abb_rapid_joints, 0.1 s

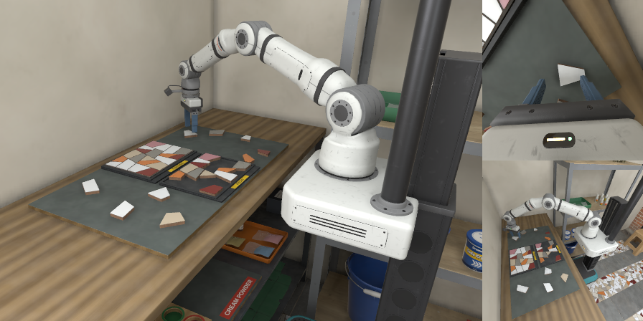R joints 22 66 54 0 61 -75, 729 -264 56, 0 1 -100, 80 -60 -1, 69. Torso joints 591. Base. Camera -115 985 573, 41 -82 -40, -89 -46 4
MoveAbsJ [21.7,65.8,53.9,0.4,60.6,-75.3], vmax, fine, tool0;
g_MoveTo 69.4;
Set_torso [591.3];
Set_base [0.0,0.0,0.0];

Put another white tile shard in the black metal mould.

MoveAbsJ [22.3,70.1,46.4,0.3,63.4,-76.4], vmax, fine, tool0;
Set_base [0.1,0.0,0.0];
